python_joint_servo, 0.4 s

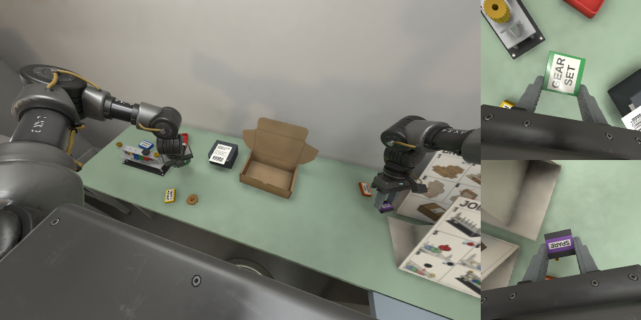R joints 96 25 -136 67 -78 26 98, 517 -413 97, -38 -21 -90, -48 88 -1, 39. L joints 96 50 -124 119 -71 -32 23, 468 412 90, 28 27 -92, 70 -72 0, 54. Torso joints 735. Base. Camera 121 23 665, 60 19 -78, 30 -95 0
right.servo_j([1.677, 0.444, -2.370, 1.176, -1.365, 0.455, 1.703])
right.gripper.move(0.039)
left.servo_j([1.668, 0.874, -2.158, 2.079, -1.237, -0.559, 0.396])
left.gripper.move(0.054)
torso.move(0.735)
base.move(0.000, 0.000, 0.000)

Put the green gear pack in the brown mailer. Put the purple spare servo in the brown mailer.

right.servo_j([1.723, 0.453, -2.361, 1.205, -1.409, 0.470, 1.694])
right.gripper.move(0.029)
left.servo_j([1.690, 0.672, -2.077, 2.076, -1.276, -0.478, 0.349])
left.gripper.move(0.044)
